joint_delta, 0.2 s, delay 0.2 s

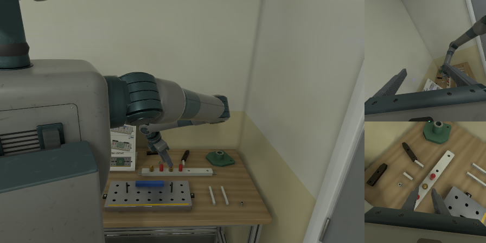R joints 51 62 -82 100 45 -83 -50, 516 -540 78, 5 -44 -90, -99 -12 0, 42. L joints 50 17 -6 106 101 -82 134, 597 49 615, 4 -100 -7, -94 -1 -35, 128. Torso joints 930. Base. Camera -497 -53 805, 80 -44 -41, -46 -89 6

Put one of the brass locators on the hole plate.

R494496499486496513497500 B500500500
